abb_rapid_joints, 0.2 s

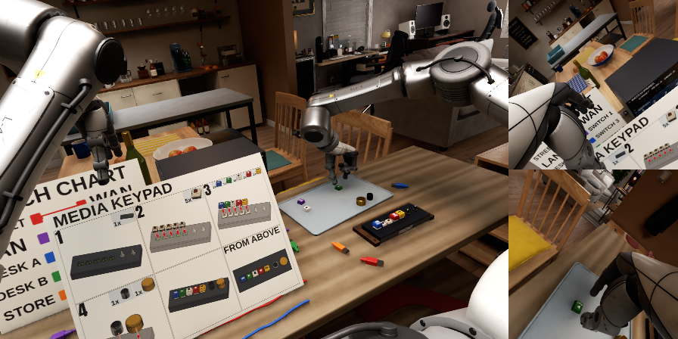R joints 110 32 -112 63 -84 93 -56, 704 -134 50, 0 0 -100, 19 -98 0, 16, tips 15 28 134, 16 74 135, 7 47 80, -11 44 71. L joints 62 91 -13 111 92 -100 38, 534 453 333, 0 0 -100, -100 0 0, 104, tips 9 10 133, 25 -112 135, 7 -113 135, -11 -113 131. Torso joints 539. Base. Camera -8 359 516, 86 -26 -43, -34 -93 -13
T_ROB_R: MoveAbsJ [109.9,31.8,-111.8,63.4,-83.9,93.0,-55.5], vmax, fine, tool0;
T_ROB_R: g_MoveTo 16.4;
T_ROB_R: Set_thumb [14.8,27.6,134.5];
T_ROB_R: Set_index [16.2,73.7,135.0];
T_ROB_R: Set_middle [7.1,46.7,79.6];
T_ROB_R: Set_ring [-10.7,43.6,71.1];
T_ROB_L: MoveAbsJ [62.4,90.6,-12.8,110.9,92.3,-100.4,38.2], vmax, fine, tool0;
T_ROB_L: g_MoveTo 103.7;
T_ROB_L: Set_thumb [8.8,9.9,133.1];
T_ROB_L: Set_index [24.9,-112.5,134.8];
T_ROB_L: Set_middle [6.5,-112.6,135.3];
T_ROB_L: Set_ring [-11.4,-113.2,131.3];
Set_torso [539.4];
Set_base [0.0,0.0,0.0];

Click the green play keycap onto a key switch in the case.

T_ROB_R: MoveAbsJ [108.4,30.9,-112.1,62.1,-84.6,91.9,-55.7], vmax, fine, tool0;
T_ROB_R: g_MoveTo 15.7;
T_ROB_R: Set_thumb [14.8,29.1,134.5];
T_ROB_R: Set_index [16.5,72.9,134.9];
T_ROB_R: Set_middle [7.1,46.8,79.9];
T_ROB_R: Set_ring [-10.7,43.6,71.2];
T_ROB_L: MoveAbsJ [62.5,90.5,-12.9,110.8,92.2,-100.4,38.2], vmax, fine, tool0;
